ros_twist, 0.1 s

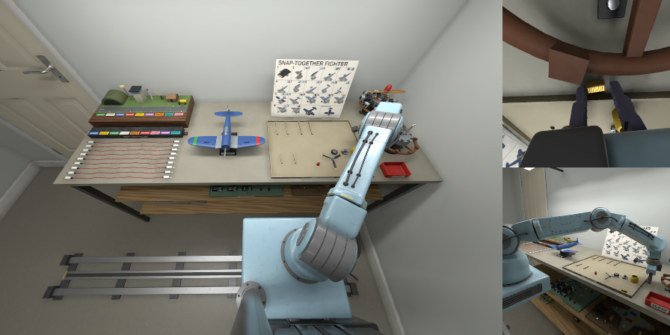R 612 -434 23, 0 0 -100, -99 -17 0, 32. Base. Camera 9 184 722, 53 0 -85, -1 -100 0

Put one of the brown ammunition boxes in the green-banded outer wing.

twist: {linear: {x: 0.000, y: 0.000, z: 0.000}, angular: {x: 0.00, y: 0.00, z: 0.00}}
gripper: {position: 0.032}
cmd_vel: {linear: {x: 0.000, y: 0.000}, angular: {z: 0.00}}
